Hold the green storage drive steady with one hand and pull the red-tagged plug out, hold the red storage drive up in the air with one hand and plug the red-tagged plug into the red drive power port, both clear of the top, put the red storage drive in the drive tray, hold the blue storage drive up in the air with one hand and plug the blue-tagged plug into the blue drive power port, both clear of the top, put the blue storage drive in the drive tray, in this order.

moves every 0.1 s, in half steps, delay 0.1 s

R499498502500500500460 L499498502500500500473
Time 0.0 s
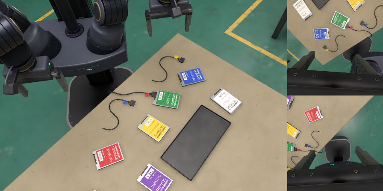C559 R417655344500600500401500490110e364591402 L509658400500600500401500490110e473589468

R506504505498496499460 L500506497497508500500
R517514511496492499460 L503520487493522499500
R532524517493484499460 L503530480491534498500
R544530522491478498460 L503534477490538500500
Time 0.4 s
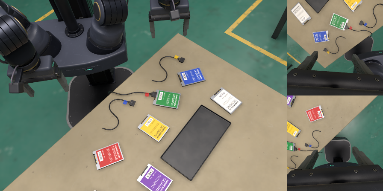C559 R419656345500600499401500487093e365591402 L510660398500600498400500497094e473589468

R553536523490474497462 L503536477489538501500
R554538525488476496500 L503534477489538501500
R554538525488476496500 L504534478490538503500
R554536525488474496500 L503534477490538503500
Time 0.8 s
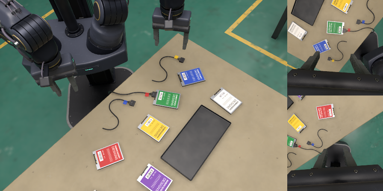C559 R430664349503600492404500471041e369591403 L511667393498600491403500525083e476589465

R556536526489474494500 L503534477489536504500
R555538527489474494500 L502532478489536504500
R555538527489474494500 L502534478491538505500
R556538526489474494500 L502534478491538505500
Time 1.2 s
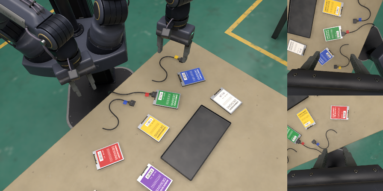C559 R443673355509598484413500451041e373592403 L512676387490598485415500553083e479589459

R554536525491474493500 L502532478491538505500
R555536527492474491500 L502532478491538505500
R556538526492474491500 L502534478492538507500
R558538527492474491500 L500534480494538508500
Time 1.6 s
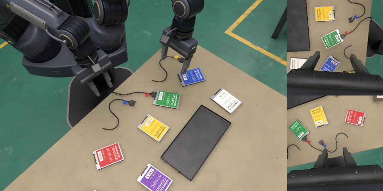C559 R455681360517597480424500436041e379594403 L513683382481597483433500574083e483589450

R556536526492476491500 L500534480494538508500
R556536529492474491500 L500534480494538508500
R555536527492474491500 L502532481494536508500
R556538529493474489500 L500534480495538509500
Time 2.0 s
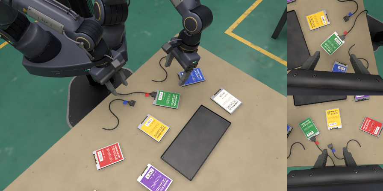C559 R468689365526594479437500423041e386597402 L513691378471595486455500590083e488591438

R558536527493474489500 L499534482497538510500
R559536528493474489500 L499534482497538510500
R558536530494474488500 L502534484497538510500
R555536527496476489500 L502532484498538509500
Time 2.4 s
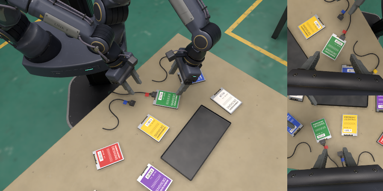C559 R480697371536591480452500412041e394602400 L514698374461592493482499598083e495596426

R555538527496474489500 L501534483498538509500
R552540528496474489500 L501534486500536510500
R542538525496478489500 L500536490500536510500
R526536515497482490500 L499536494501536508500
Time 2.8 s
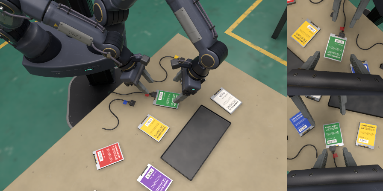C559 R490705376545588485467500406041e401608397 L515705371455589503505500600083e501604416

R511522506499490494500 L498526499501526506500
R500510503500496497500 L497510500500512503500
L499500502
R498498503
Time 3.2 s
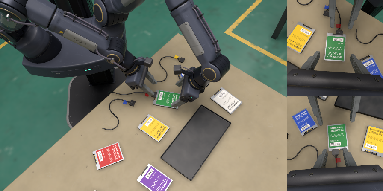C559 R494710377550586488475500403041e403612395 L515710369452587512524500597083e505610410

L499498502
hold
hold
R496496502 L498496503
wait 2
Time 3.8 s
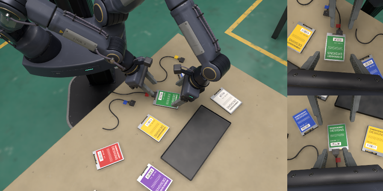C559 R494710378550586487475500403041e403612395 L515710370452587512524500597083e505610410

hold
R499518502 L497516500
R499536502 L496534502
R499544502500498500500 L498544503
R499540502 L499540502
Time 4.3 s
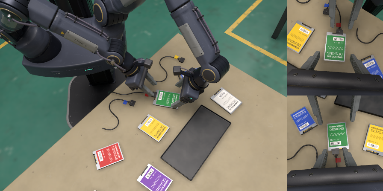C559 R494712378550586487475500403041e405613395 L515712370452587512524500597083e506611409

R497530500 L499530502
R498520503 L497520500
R498510503
L497502500
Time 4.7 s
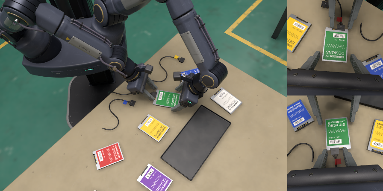C559 R494720378550586488476500403041e408617394 L515721370452587512524500597083e508615406

L499498502
R497498500499500502460 L499498502500500500460
L499498502500500500460
R499498502 L499498502500500500460
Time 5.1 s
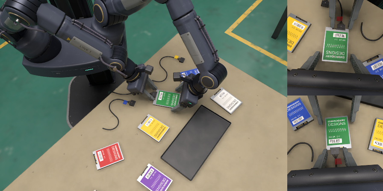C559 R494721378550586488476500403041e408617394 L515721370452587512524500597083e508615406

L499498502500500500460
L498498503500502500490
L498498503500500500490
R497498500 L499498502500500500490
R492500501
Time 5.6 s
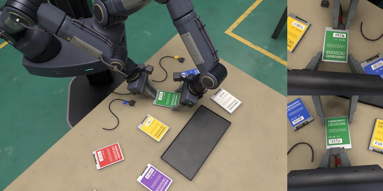C559 R494721378550586488476500403023e408617395 L515721370452587512524500597069e508615406

R485500503500502503500 L497498500
R478502506502502507500 L499498502
R472504506
R468504508
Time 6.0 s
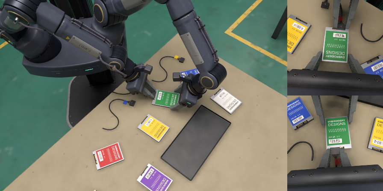C559 R493721378549586488476500403023e408616395 L514721370451586513524500597069e508615406

R468502508
R481500505
L499498502498500499500
hold
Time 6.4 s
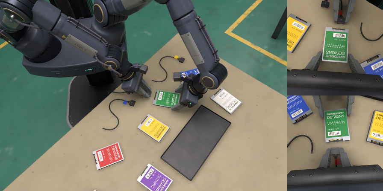C559 R488721379548587488475500403023e406614395 L515721370451586513524500597069e508615406

hold
hold
L499500502500500500514
hold
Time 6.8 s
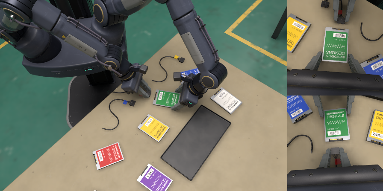C559 R488721379547587488475500403023e406614395 L515721370451587512524500597069e508615406

hold
hold
hold
hold
R498486503 L497482500
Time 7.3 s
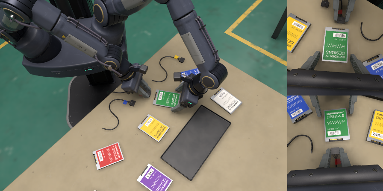C559 R488721379547587488475500403023e406614395 L515721370451586512524500597083e508615406

R498458503 L497456500498498499500
R495426496500492500500 L483438486498492499500
R489404491500480500500 L459434465500484500500
R475406473498470499500 L433448443500478500500
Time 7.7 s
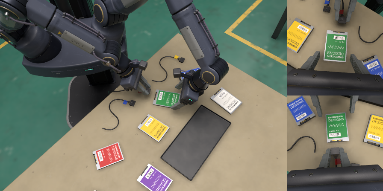C559 R488714379547587489477500403023e401611394 L514714369451587510522500598083e506611409

R456424453500468497500 L422468431500476500500
R439450435501466498500 L416486425500476500500
R429468422501466498500 L413494422500476500500
R426482420501466498500 L412496424500476500500e469498468
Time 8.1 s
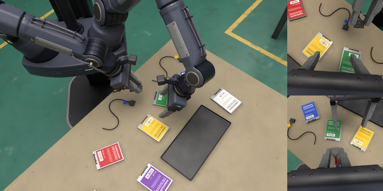C559 R480698370549587499499500400023e382610381 L499707355450587503505500600083e500607408

R428486424500466500500 L415496427500476500500e467500467
R427486421500466500500 L415496424499474502500e467502467
R424486418500466500500 L415496424499474502500
R424486418501466498500 L415496424498476499500
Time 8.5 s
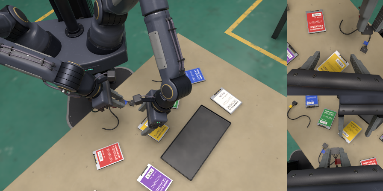C559 R465694353548587512523500403023e365618368 L481706339451587494488500599083e493607402

R426486420500466497500 L413496422498476499500
R434488431498470499500 L426504435500478500500
R449490448500478500500 L446516453499482502500
R471494472500486500500 L470518474497488500500
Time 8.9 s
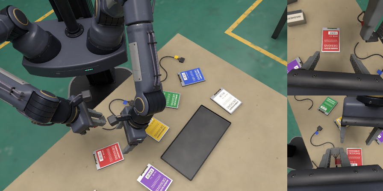C559 R449692336545586523546500411023e356627361 L464707323453587486471499596083e485608394

R487498490 L487510490
L497502500500498500500
hold
hold
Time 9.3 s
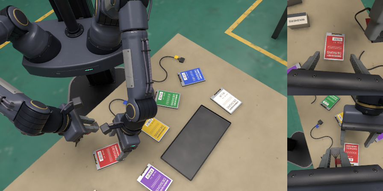C559 R446691332544586526551500414023e355629360 L460709319453587483465500594083e484610391

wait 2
R502498501 L499498502
hold
R500498503
hold
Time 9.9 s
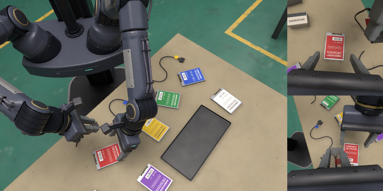C559 R446691332544586526551500414023e356629360 L460709319453587483465500594083e484610391

hold
L497518500
L498536499
L497546498
L496542499
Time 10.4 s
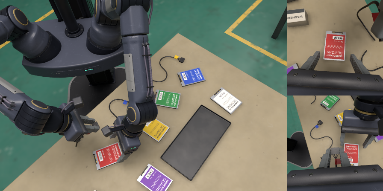C559 R446691332544586526551500414023e356629360 L460713319453587483465500594083e484612390

L496534502
L499522502
L499510502
hold
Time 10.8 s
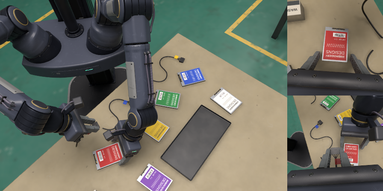C559 R446691332544586526551500414023e356629360 L460721319453587483465500594083e485616386

L499498502
L499498502500500500460
L499498502500500500460
L499498502500500500460
hold
L499498502498500499460
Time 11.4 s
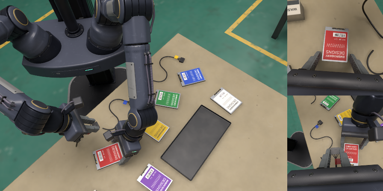C559 R446691332544586526551500414023e356629360 L460721319453587483465500594072e486616386

L499498502498500499490
R497498500500498500500 L499494502500500500490
R489496491500494500500 L499472502500498500490
R479494478500488500500 L499442502500496500500e484468521
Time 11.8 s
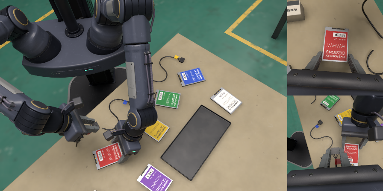C559 R446691332544586526551500414023e356629360 L460721319453587483465500594069e486616386

R466492466500482500500 L499416512500486500500
R458490457500478500500 L502400524500474500500
R459490458500478500500 L505406549500468500500
R464490462500478500500 L508416572500466500500
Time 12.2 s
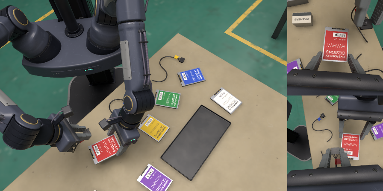C559 R439690324540586532563500422023e357633358 L460703322456587476453500588069e482606395

R477492477500482500500 L504434586500468500500
R491494493500488500500 L498444587500468500500
R502494504498494499500 L479462550502472501500
R507498511 L465478509502480501500
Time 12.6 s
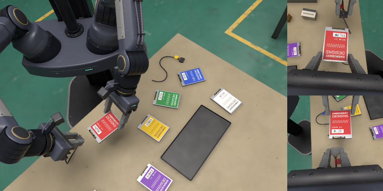C559 R435688320536586537571500430023e361638356 L460690338463586466433501575069e481592419

R507500508 L470492489500490500500
R502500504 L489496494500496500500
hold
L499498502
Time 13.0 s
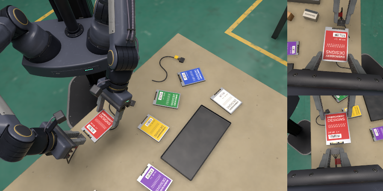C559 R436688321536586537572500430023e361637356 L456688337465587464428500570069e479591422

hold
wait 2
L499500502
R497498500
hold
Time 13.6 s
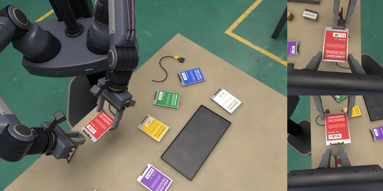C559 R436688321536586537571500430023e361637357 L456688337465587464428500570069e479591422

hold
hold
R502500507500498500500
R505502509499496502500
R507502511
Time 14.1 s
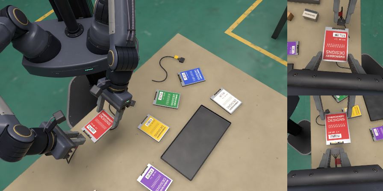C559 R436688321536586537572500430023e361637357 L456689337465587464428500570069e479591421

R505500509
R505498509
R507498511
R512498514503500500500
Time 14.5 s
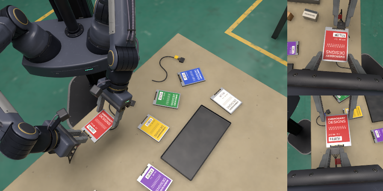C559 R437689322535586537573500431023e362637357 L456689337465587464428500570069e479591421

R514498518505498496500
R519498525506496495500
R522498527
R520498526
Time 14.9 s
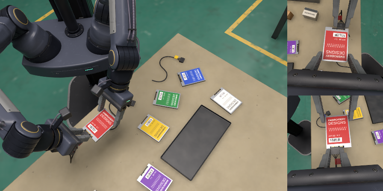C559 R439689323535586537573500431023e362637357 L457689338465587465429500570069e479591422

R514498518504498495500
R504496508504498495500
R496496499501500498500
R489496494499500502500
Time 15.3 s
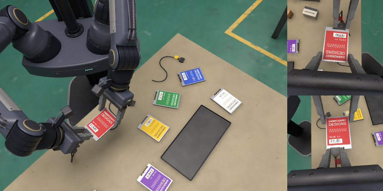C559 R440689324535586538573500431023e363637357 L457689338466587465428500570069e479591422

R486496492496502502500
R489498491
hold
hold
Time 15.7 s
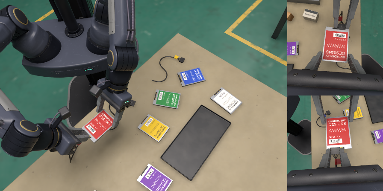C559 R438688323535586537572500431023e362636357 L456688337465586464428500570069e479591421

R494498498
R494498498499500502518
hold
hold
hold
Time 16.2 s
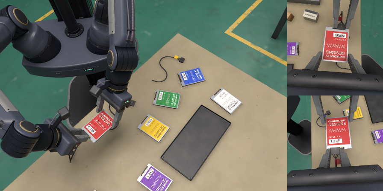C559 R438688323534586537572500431028e362636357 L456689337465586464428500570069e479591421

hold
hold
R497496500
R487480490
R481460485500504500500 L502498501500498500500
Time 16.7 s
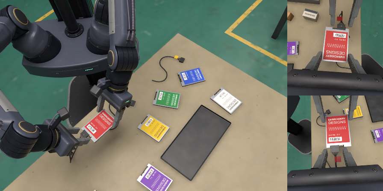C559 R438688322534587536572500431041e362636357 L456688337465587464428500570069e479591421

R498452509500516500500 L519498495500486500500
R524456544500528500500e465458519 L539496485498474499500
R544472570498534499500 L555496482497466500500
R555488579500536497500 L559498480499464502500
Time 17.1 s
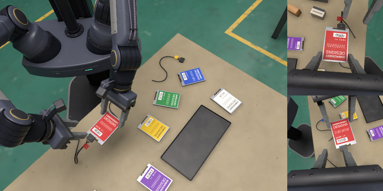C559 R439679326539587531562500422041e359631359 L462688335470587460420500560069e479591422

R559496581501538498500 L562498479500462500500
R559498581501538498500 L560498478500462500500
R562498583500538500500 L562498479498462499500
R559498581500538500500 L563498481498462499500
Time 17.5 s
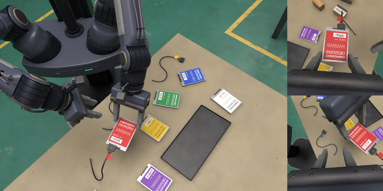C559 R452679343547586520539500408041e355620366 L475688330481586453407500536069e478591421

R559498581501538498500 L562498479498462499500
R557500583500538497500 L562496479497462500500e480502477
R555512579498538499500 L560498481499464502500
R552530573500538500500 L562498482500462500500
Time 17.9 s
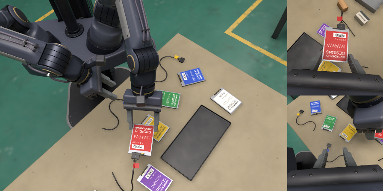C559 R464679359551586506512500401041e361609375 L488688326495586449400500510069e475591418

R538556552501538498500 L562498482498462499500
R523578533501538498500 L560498481498462499500
R511594516498538499500 L562504482498462499500
R502596504498538499500 L561510484498462499500
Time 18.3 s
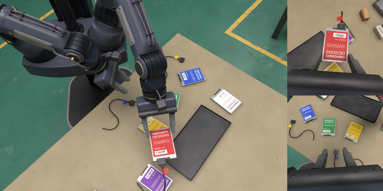C559 R472692369551586493485500401041e373603385 L501689322509586450402500482069e471593411

R497584498500534500500 L557520486498462499500
R494566498500526500500 L551528489500462500500
R496536499498514499500 L539540495498462499500
L530550501498462499500
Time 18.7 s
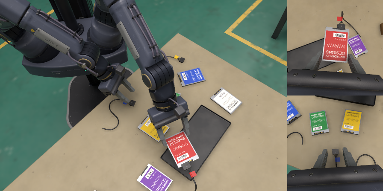C559 R472708368548586482465500406041e389603393 L512693319520586453409500459069e466597401

R497500500 L514556505498462499500
L503556510498464499500
L495556514498462499500
L493556515500464500500
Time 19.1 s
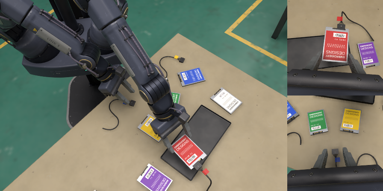C559 R472710368548586481463500407041e391603395 L516706320534585461426499433069e458605390

L489554514500476500500
R499498502 L487552513500486500500
L490538510
L492526507
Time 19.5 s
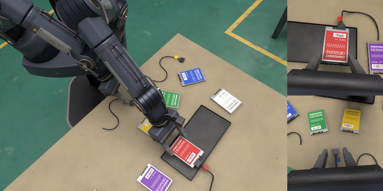C559 R472710368548586481463500407041e391603395 L514716322540586467437499422069e450613382

L496512505
hold
hold
hold
hold
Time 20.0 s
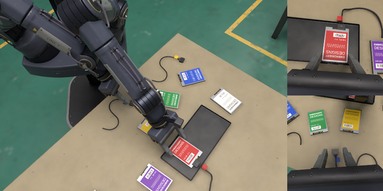C559 R472710368548586481463500407041e391603395 L514720323540586467437499422069e450614380

hold
hold
hold
L499496502501500498514
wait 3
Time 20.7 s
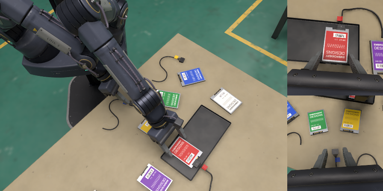C559 R472710368548586481463500407041e391603395 L514720323540586468437500422080e449615380

hold
hold
L497486500
L497462500500504500500
L499446504498516499500
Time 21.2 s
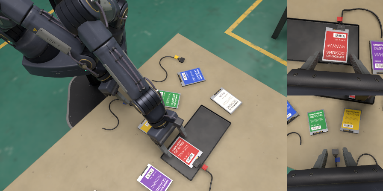C559 R472710368548586481463500407041e391603395 L514718322540586468437500422083e449614380

L503446515500528500500
L509456527500536500500
L512468537500540500500
L516480545502540501500
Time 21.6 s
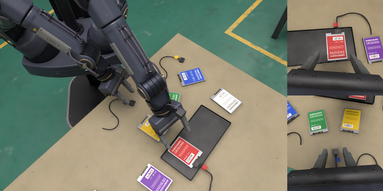C559 R472710368548586481463500407041e391603395 L515708326533585460422500437083e458604391

L516488548502540501500
L516492551500540500500
L515494552499540502500
L515496549500540500500
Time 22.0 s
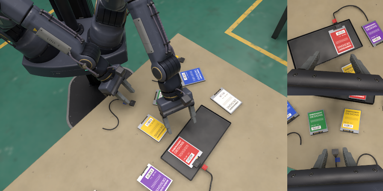C559 R472710368548586481463500407041e391603395 L518707335521586453409500459083e480597407

L516498551500540500500
L515498552500540500500
L515496552500540500500e541508555
L515496552500542500500
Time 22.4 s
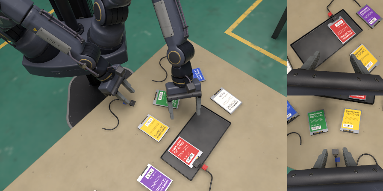C559 R472710368548586481463500407041e391603395 L522706346505586449400500490083e496598423

L515498552500542500500
L517498553500540500500
L515498555500542500500
L515498555500540500500
